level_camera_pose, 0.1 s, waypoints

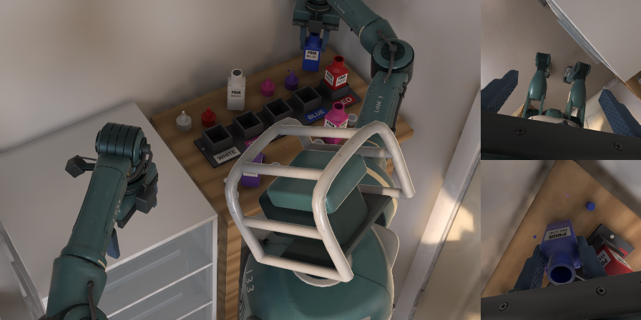R 220 1246 1424, 1 100 0, 98 -1 -18, 41. L -152 1062 741, 0 100 0, 45 0 89, 110. Base. Camera 1336, 2 77 64, 100 -3 0
R555812606501600500598499482041 L462765435500600500545500589110 B500500500

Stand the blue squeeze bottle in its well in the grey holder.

R554803600501600500595499469036
